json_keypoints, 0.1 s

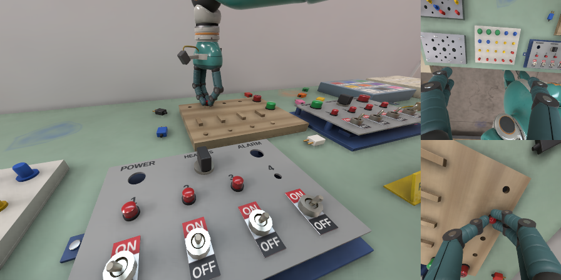R 616 -155 39, 0 -1 -100, 90 43 0, 2, tips 0 -11 145, 12 8 146, -12 10 147. L 306 315 391, 0 0 -100, 0 -100 0, 126, tips 0 75 145, 12 -74 147, -12 -74 147. Base. Head -18 33. Camera 192 -27 184, 80 -26 -55, -30 -95 0
{"right": {"points": [615.1, -154.4, 158.7, 605.5, -159.9, 38.6, 625.7, -150.3, 38.7], "thumb": [0.0, -10.8, 145.2], "index": [11.5, 7.7, 146.3], "middle": [-11.5, 9.7, 146.6]}, "left": {"points": [305.5, 314.8, 510.8, 305.8, 241.9, 390.7, 306.0, 388.0, 390.9], "thumb": [0.0, 75.1, 145.4], "index": [11.5, -74.1, 146.5], "middle": [-11.5, -74.1, 146.5]}, "base": [0.0, 0.0, 0.000], "head": [-0.309, 0.577]}

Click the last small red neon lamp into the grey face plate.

{"right": {"points": [615.2, -154.5, 157.3, 606.7, -159.5, 37.3, 624.8, -150.9, 37.4], "thumb": [0.0, -5.4, 143.7], "index": [11.5, 6.4, 145.6], "middle": [-11.5, 4.2, 144.7]}, "left": {"points": [305.7, 314.8, 511.0, 306.0, 241.9, 390.9, 306.2, 388.0, 391.1]}, "base": [-0.1, 0.0, 0.000], "head": [-0.309, 0.574]}
